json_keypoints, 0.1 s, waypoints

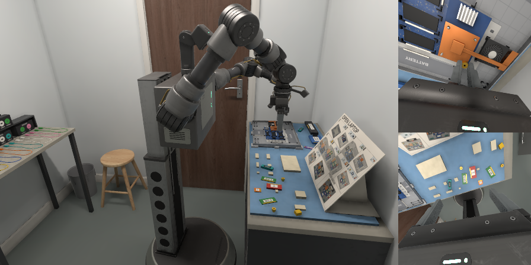R 455 -41 1108, 0 0 -100, 0 -100 0, 110. L 486 574 864, 1 0 -100, -26 96 0, 14. Base. Camera 414 -1078 1509, -26 88 -40, 96 27 -4
{"right": {"points": [455.3, -40.5, 1227.5, 455.3, 24.4, 1107.5, 455.3, -105.6, 1107.6]}, "left": {"points": [485.2, 573.6, 984.4, 481.4, 590.1, 864.4, 490.4, 557.4, 864.4]}, "base": [0.0, 0.0, 0.000]}

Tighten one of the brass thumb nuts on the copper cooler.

{"right": {"points": [455.3, -40.5, 1227.4, 455.2, 24.4, 1107.4, 455.3, -105.6, 1107.5]}, "left": {"points": [485.0, 572.6, 984.7, 493.9, 585.1, 864.6, 475.1, 560.5, 864.7]}}
